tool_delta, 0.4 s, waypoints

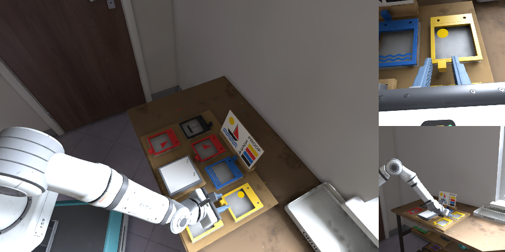R 111 741 212, 70 63 35, 44 0 -90, 33. Base. Camera 1548, 0 81 59, 100 0 0

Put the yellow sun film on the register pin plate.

R500500500500500500467 B500500500
